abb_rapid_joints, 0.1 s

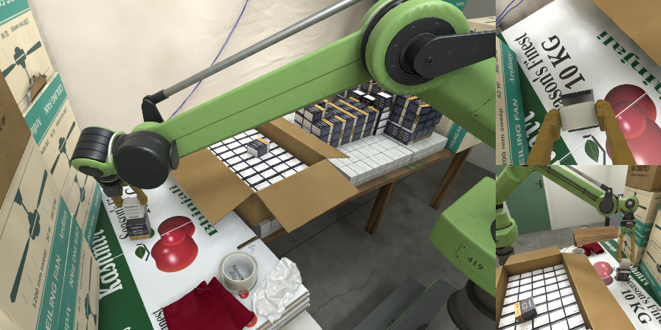R joints 39 60 117 -25 83 78, 734 -698 810, -18 -40 -90, -91 42 -1, 45. Torso joints 186. Camera 823 -48 1359, -47 -65 -59, -81 58 1
MoveAbsJ [39.1,60.4,117.0,-24.7,82.9,77.7], vmax, fine, tool0;
g_MoveTo 44.6;
Set_torso [186.0];

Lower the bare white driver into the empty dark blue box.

MoveAbsJ [39.1,61.5,117.8,-24.6,83.0,77.9], vmax, fine, tool0;
g_MoveTo 38.5;
